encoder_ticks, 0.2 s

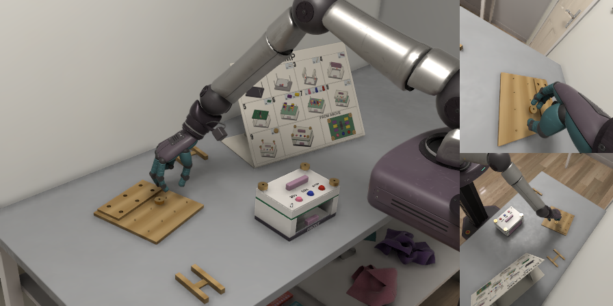R joints -6 75 7 64 52 34 -104, 653 207 74, 1 0 -100, 36 93 0, 28, tips 15 25 124, 24 68 125, 6 68 126, -10 40 66, -21 39 60. Torso joints 814. Base. Camera -356 1009 891, 62 -61 -49, -69 -73 3
1980,2896,2122,2775,2639,2430,860,28,15,25,124,24,68,125,6,68,126,-10,40,66,-21,39,60,814,0,0,2048

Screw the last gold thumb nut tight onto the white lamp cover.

1948,3010,2086,2550,2555,2609,867,28,15,25,125,24,68,125,6,68,126,-10,40,66,-21,39,60,815,0,0,2048
